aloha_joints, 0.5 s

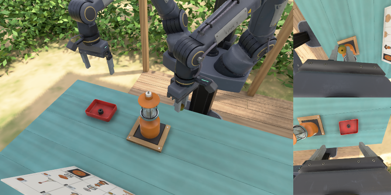R joints -7 34 -14 72 -13 74 -14, 547 -284 293, 0 0 -100, 21 -98 0, 110. L joints -30 40 -14 87 -12 60 104, 497 74 234, 0 0 -100, 98 -19 0, 25. Torso joints 540. Base. Camera 894 229 710, -55 -43 -72, -59 81 -4
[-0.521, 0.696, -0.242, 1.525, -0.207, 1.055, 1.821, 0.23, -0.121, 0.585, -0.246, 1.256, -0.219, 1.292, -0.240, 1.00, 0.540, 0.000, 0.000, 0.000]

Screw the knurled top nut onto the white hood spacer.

[-0.727, 0.885, -0.353, 1.103, -0.044, 1.345, 2.507, 0.15, -0.045, 0.602, -0.253, 1.242, -0.213, 1.261, -0.315, 1.00, 0.540, 0.000, 0.000, 0.000]
